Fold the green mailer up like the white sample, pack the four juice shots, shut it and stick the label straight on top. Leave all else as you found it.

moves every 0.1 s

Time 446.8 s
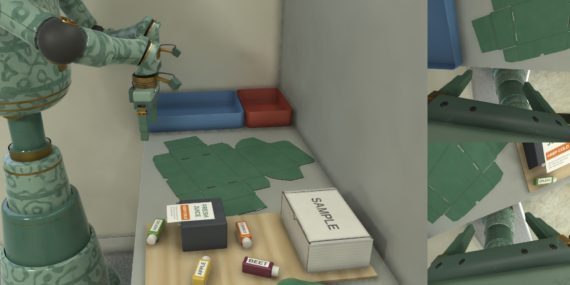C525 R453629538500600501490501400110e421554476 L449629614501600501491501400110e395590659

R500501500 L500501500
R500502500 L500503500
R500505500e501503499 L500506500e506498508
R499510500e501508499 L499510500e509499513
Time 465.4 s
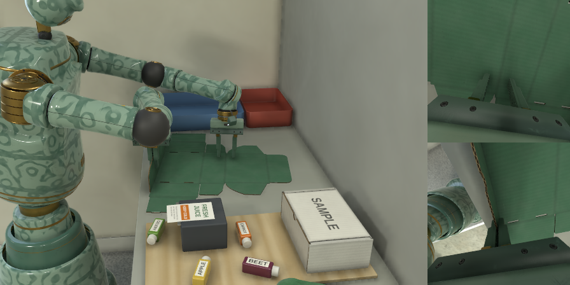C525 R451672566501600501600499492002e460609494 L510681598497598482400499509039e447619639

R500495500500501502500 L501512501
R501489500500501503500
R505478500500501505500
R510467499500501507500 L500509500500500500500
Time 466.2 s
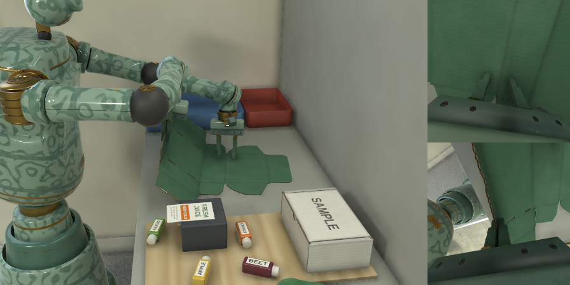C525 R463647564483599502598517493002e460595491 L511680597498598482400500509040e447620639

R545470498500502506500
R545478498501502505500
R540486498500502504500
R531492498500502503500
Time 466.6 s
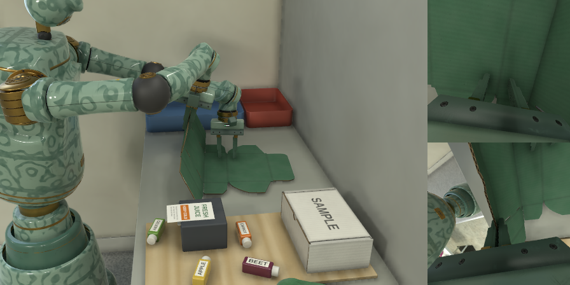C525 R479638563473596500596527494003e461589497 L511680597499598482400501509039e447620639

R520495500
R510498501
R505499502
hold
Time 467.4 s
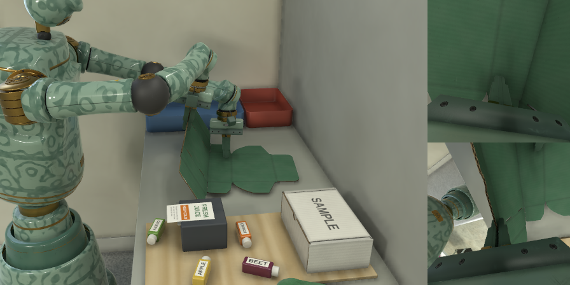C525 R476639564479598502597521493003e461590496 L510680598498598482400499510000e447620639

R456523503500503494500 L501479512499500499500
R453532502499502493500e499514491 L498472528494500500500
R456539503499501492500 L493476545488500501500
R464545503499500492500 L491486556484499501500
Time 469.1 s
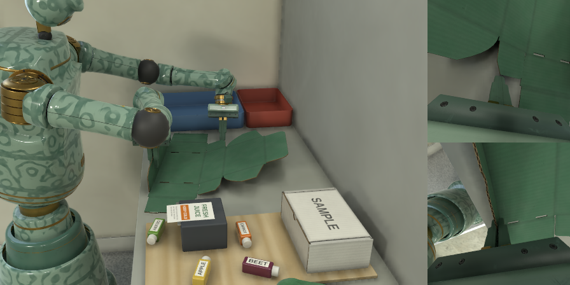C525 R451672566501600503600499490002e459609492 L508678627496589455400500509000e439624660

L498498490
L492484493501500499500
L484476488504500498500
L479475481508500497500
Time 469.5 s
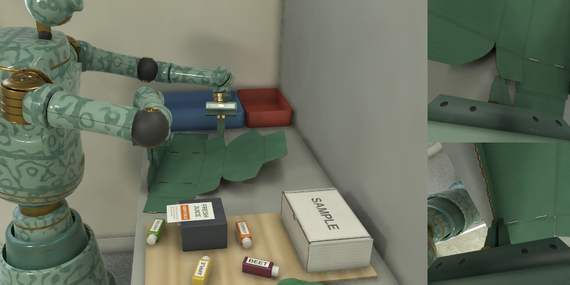C525 R451672566500600503599500490002e459609492 L506673624497590458400501509000e437622666

L477481472510498495500
L478488467511497492500
L478496465512497489500
L480503465512498489500
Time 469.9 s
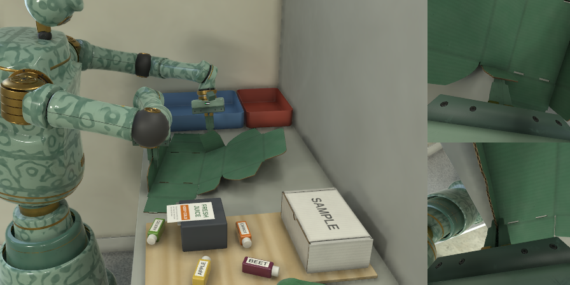C525 R451672566500600503600500490002e459609492 L496667611510596473401512506000e434619671

L489512464512498490500
L499519467511499491500
L505525475507500495500
L507526485
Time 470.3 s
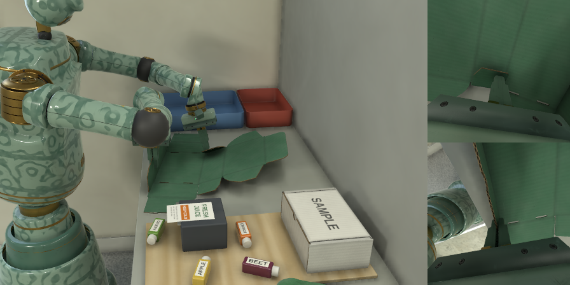C525 R451672566501600503600500490002e459609493 L494674598523597487403524507000e438622663

R500502500 L505517493
L502507498
hold
hold
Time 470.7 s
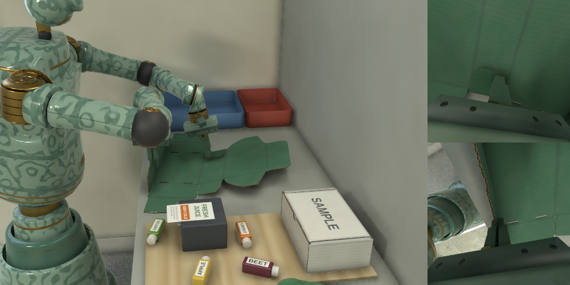C525 R451672566501600503600500490002e459609493 L495678596523597487403524507000e439624660

L495487508498500500500
L492473519496500501500
L499471537490501507500
L505480548486503514500
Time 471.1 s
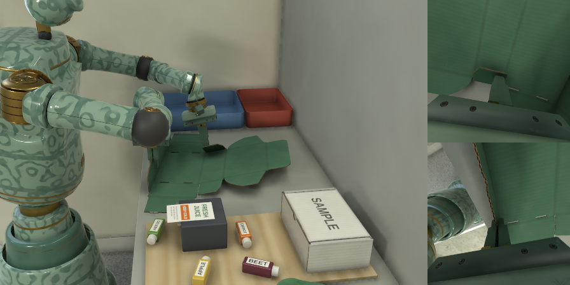C525 R451672566501600503600499491002e459609493 L494670604519596481402520507000e436621668

L495493549492503515500
L476503542502502513500
L460509535507502509500
L451510531507501505500
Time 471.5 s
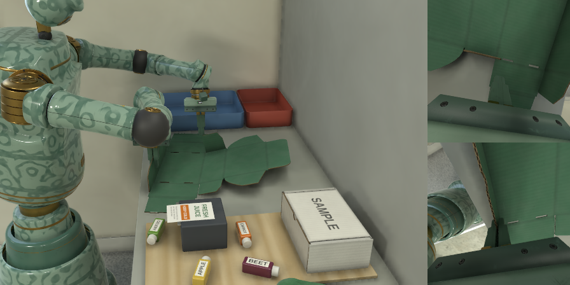C525 R451672566501600503600500491002e459609493 L489668621501597477400504509000e429617678

L446511527507501502500
L444511524506500501500
L444510518506500501500
L446509510505500501500
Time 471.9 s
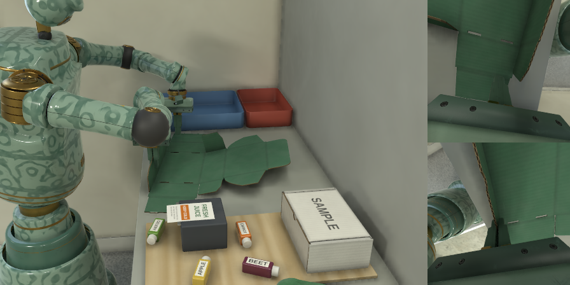C525 R451672566501600503600500491002e459609493 L465673633499599487400501510000e415616692

L462506490
L483503473
L508502474
R500502501498500501500 L524504480500501501500
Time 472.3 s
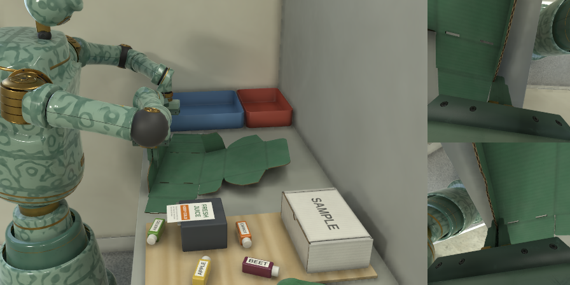C525 R451672565501600502600499491003e459609492 L457673628500599489400501509000e414616692

L532507478
L531507472
R500503502 L520507467
L509506465
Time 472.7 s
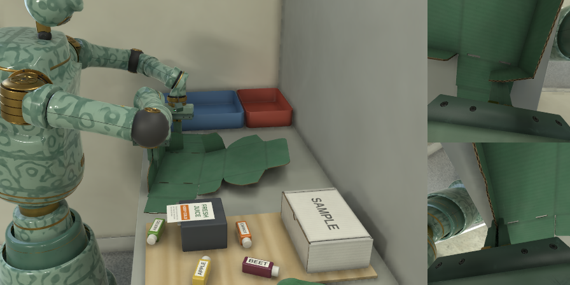C525 R451672565500600502600500490002e459609492 L468674617498599489401500510000e426618681

L499502467
L492500470
L485500474
L481501478
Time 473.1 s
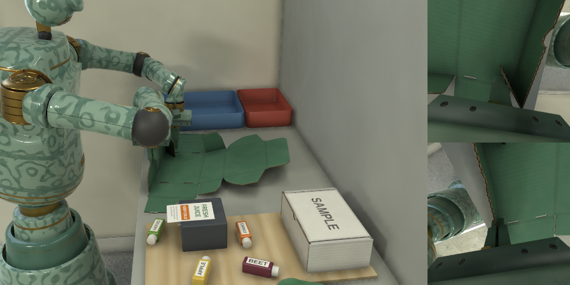C525 R451672566501600502600500490002e460609493 L465674604499599490401500510000e432620674

L487501487
hold
L499501500
hold
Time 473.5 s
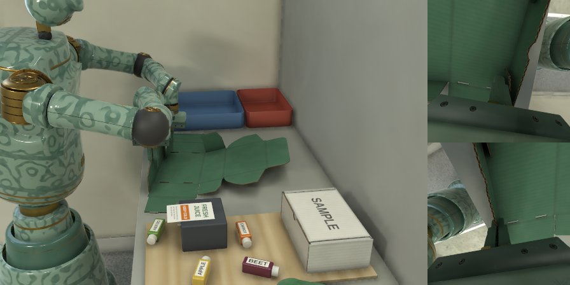C525 R451672566501600502600500491002e460609493 L462674601499599489401500510000e433620673

L501501502
L509497509
L516492518
L517485526
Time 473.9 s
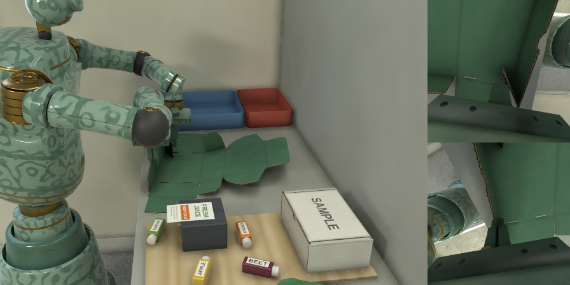C525 R451672566501600502600500491002e460609493 L466671606499599489401500510000e432618674

L513478529500499500500
L507471527499496499500
L502469521498490498500
L500479510497477497500
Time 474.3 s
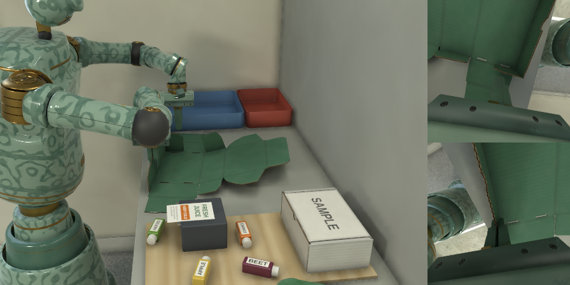C525 R451672566501600502600500491002e460609493 L469661616501599488400502503000e428611682

L500492500495465495500
L500500496493459494500
L500501496492458494500
L500501496492458494500
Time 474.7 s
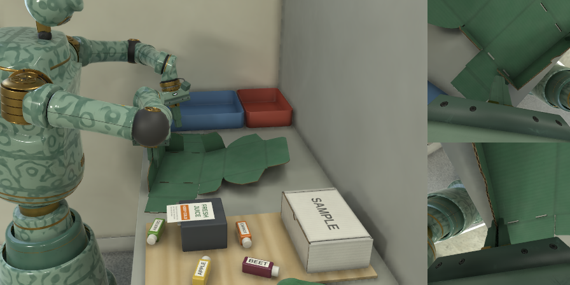C525 R451672566501600502600500491002e460609493 L469658615519597483418507444000e424609686

L501501496493458493500
L501500497493458493500
L500500497493458494500
L500500498493461494500
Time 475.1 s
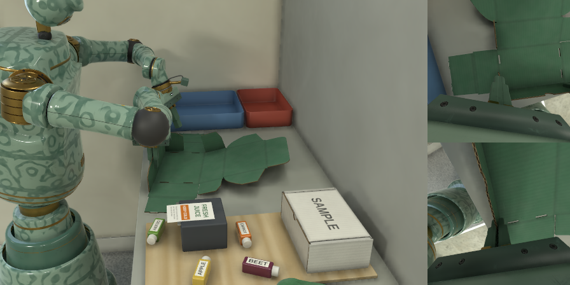C525 R451672566501600502600500491002e460609493 L470658613537592490466504406000e424609687

L500500498494466495500
L499501499496479497500
hold
hold
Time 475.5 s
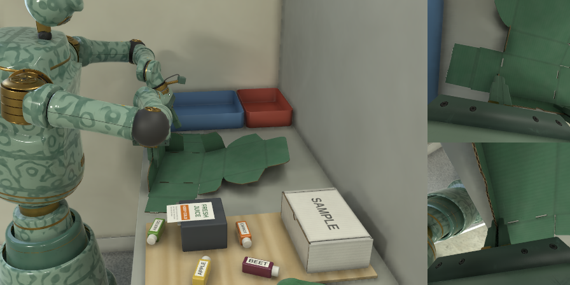C525 R451672566501600502600500491002e460609493 L470658613542591496490500401000e426610684

L500501500
L500501500500500500540
L500501500500500500540
L500501500500500500540
L500501500500500500540
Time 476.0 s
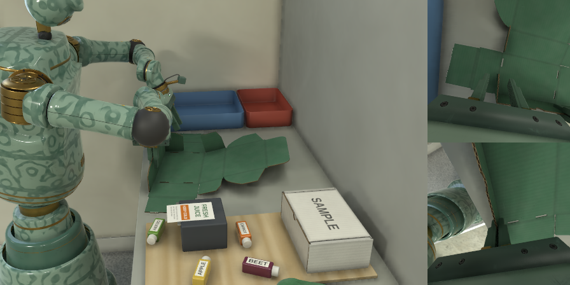C525 R451672566501600502600500491002e460609493 L470658613542591496490500401040e426610684

L500501500500500500540
L500501500500500500531
hold
hold
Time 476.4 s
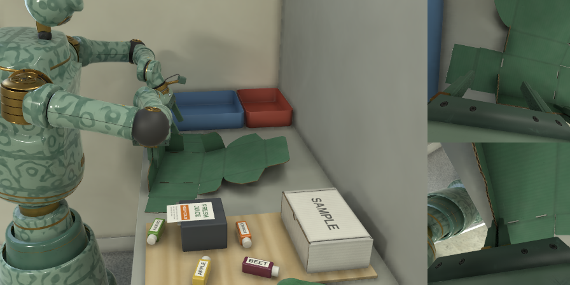C525 R451672566501600502600500491002e460609493 L470658613542591496490500400100e426610684

L500503500
L504514499
L510526497
L513534496
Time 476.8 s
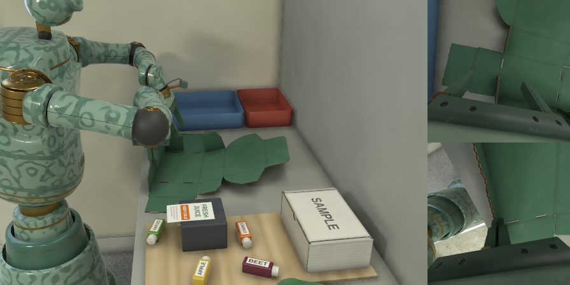C525 R451672566501600502600500491002e460609493 L472663612542591496490500401100e426613683

L514536496
L514536496
L512534497
L508527498
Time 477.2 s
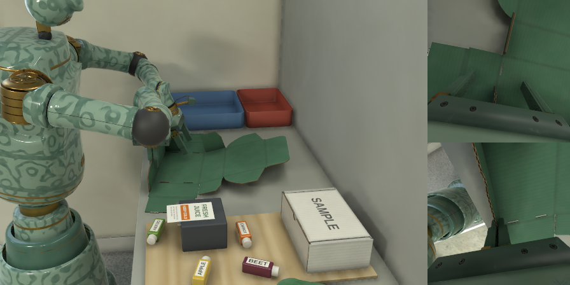C525 R451672566501600502600500491002e460609493 L478677611542591496490500400100e427621679

L503519500
L501510500500499499500
L500510501
hold
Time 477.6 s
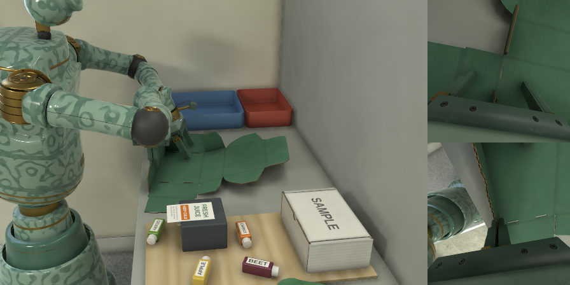C525 R451672566500600502600500491002e460609493 L478680611542591496490500400100e427623678

hold
R500502500499500500531
hold
hold
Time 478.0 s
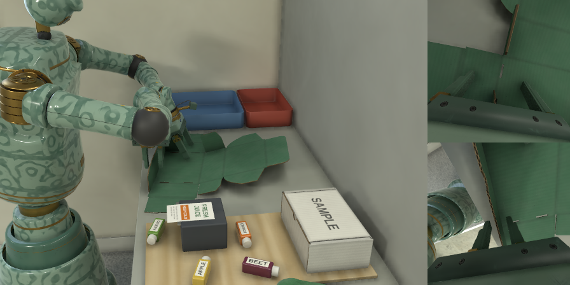C525 R451672566500600501600500491033e460609493 L478680611542591496490500400100e427623678

hold
R501502493500500500500
R502504480502500500500
R502505466505500500500e487508454
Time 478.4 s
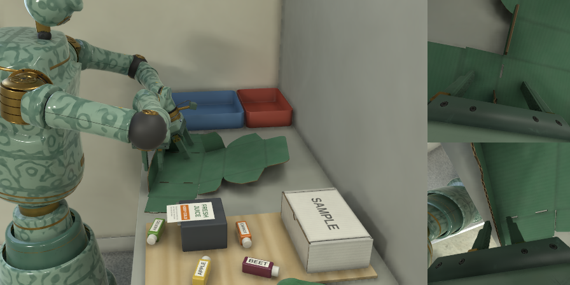C525 R451673560501600503600500491033e459609489 L478680611542591496490500400100e427623678

R502506455507500500500
R506506459506500500500
R514505473504500500500
R523503490
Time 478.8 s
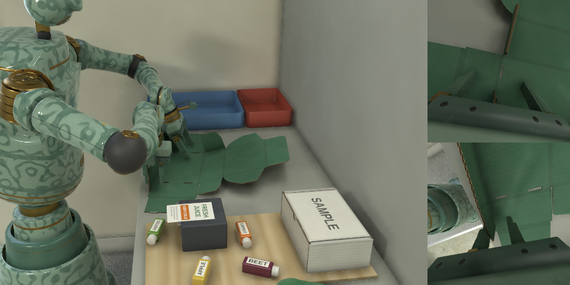C525 R454674546501599511600500491034e449613468 L478680611542591496490500400100e427623678

R530502501
R532501512
R529501524
R520501532
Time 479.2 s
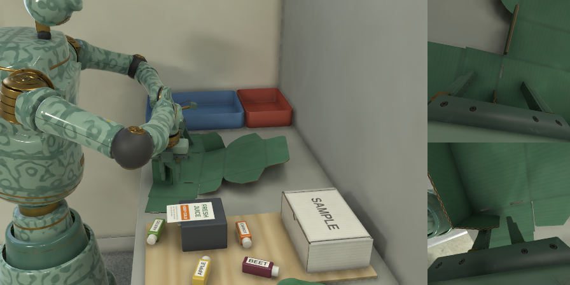C525 R466674552500599511600501491034e452613473 L478680611542591496490500400100e427623678

R507501533
R494501532
R486501531
R484501526
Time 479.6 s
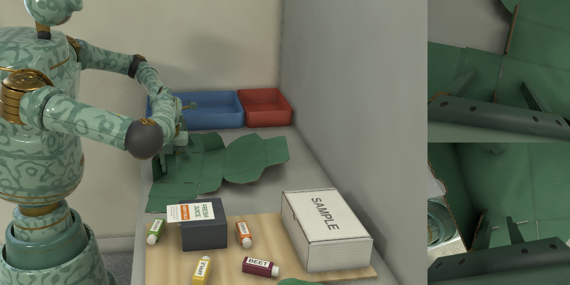C525 R464674565501599511600500491033e457613486 L478680611542591496490500400100e427623678

R486502517
R496502503
R509502490
R517501477
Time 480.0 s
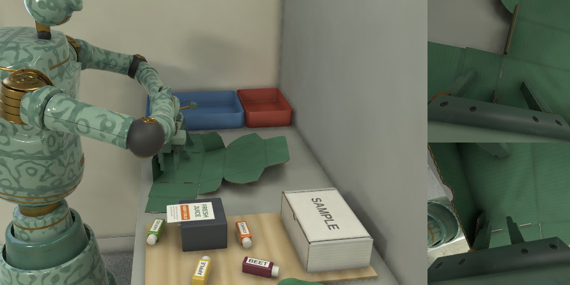C525 R464674565501599511600500491033e457613488 L478680611542591496490500400100e427623678

R517501467
R516501461
R515502459
R522502462504500500500
